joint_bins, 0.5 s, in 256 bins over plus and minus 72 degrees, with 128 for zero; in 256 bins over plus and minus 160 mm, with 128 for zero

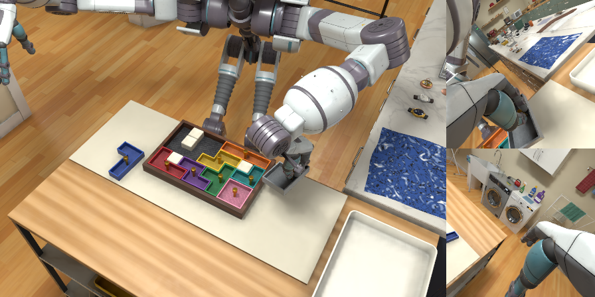R joints 134 72 -59 93 -99 94 -161, 714 -529 317, 0 0 -100, 100 0 0, 119, tips 21 -14 152, 30 130 154, 6 130 155. L joints 158 37 -126 86 -57 115 9, 718 310 116, 0 -1 -100, 87 -49 0, 4, tips 21 -45 153, 33 -66 154, 9 -72 154. Torso joints 290. Base. Camera 1501 301 1092, -63 -16 -76, -27 96 2

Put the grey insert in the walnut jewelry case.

128 128 128 128 128 128 128 255 128 128 128 128 128 128 128 128 128 132 123 135 153 102 122 85 0 128 127 128 128 128 128 128 129 127 128 128 128 128
